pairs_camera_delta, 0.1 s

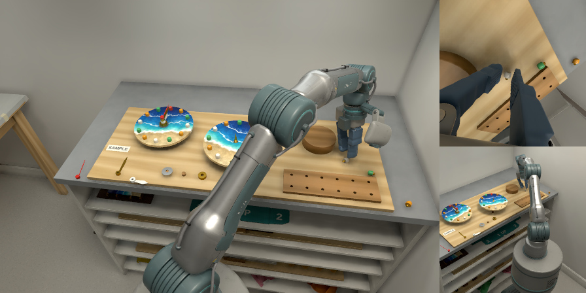R 421 21 989, 14 86 50, 32 43 -84, 21. Base. Camera 789, -5 -71 -71

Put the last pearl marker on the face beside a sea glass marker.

position x=+3 y=+16 z=+8 rotation rx=-0.1 ry=-0.9 rz=-0.8
